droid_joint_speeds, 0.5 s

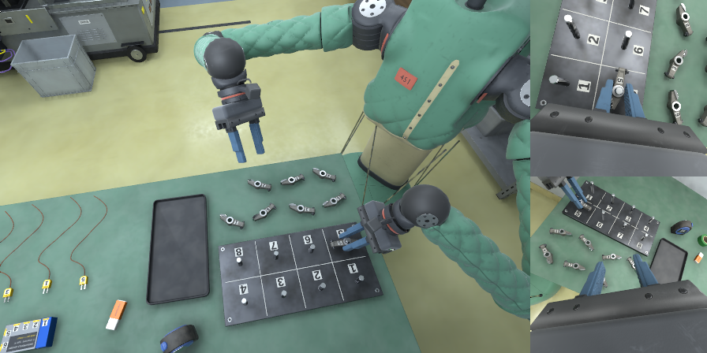R joints 67 52 -45 121 -88 77 -33, 697 -150 202, 28 62 -74, 94 -1 35, 50. L joints 45 44 -39 135 -123 92 31, 641 132 41, 47 -34 -82, -59 -81 0, 21. Torso joints 523. Camera 938 152 723, -36 -38 -85, -71 70 -1

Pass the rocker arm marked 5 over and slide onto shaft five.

[0.00, 0.00, 0.00, 0.00, 0.00, 0.00, 0.00, 0.54, -0.04, 0.01, -0.01, 0.00, -0.04, -0.03, -0.01, 1.00, 0.000]
